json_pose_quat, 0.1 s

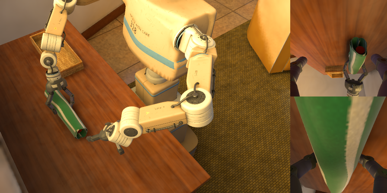R 523 -15 53, 13 42 -90, -98 -5 -17, 58, tips 0 -39 146, 0 35 147. L 439 237 126, 0 -65 -76, 100 0 0, 119, tips 0 68 146, 0 -67 147. Base. Camera 627 798 1059, -35 -51 -78, -83 56 0
{"right": {"position": [0.523, -0.015, 0.053], "rotation": [0.206, -0.719, 0.656, 0.096], "gripper": 0.058, "thumb": [0.000, -0.039, 0.146], "index": [0.000, 0.035, 0.147]}, "left": {"position": [0.439, 0.237, 0.126], "rotation": [0.246, 0.663, 0.664, -0.243], "gripper": 0.119, "thumb": [0.000, 0.068, 0.146], "index": [0.000, -0.067, 0.147]}, "base": [0.000, 0.000, 0.000]}

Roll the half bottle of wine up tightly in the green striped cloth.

{"right": {"position": [0.523, -0.016, 0.058], "gripper": 0.042, "thumb": [0.000, -0.014, 0.140], "index": [0.000, -0.004, 0.133]}, "left": {"gripper": 0.120, "index": [0.000, -0.068, 0.147]}}
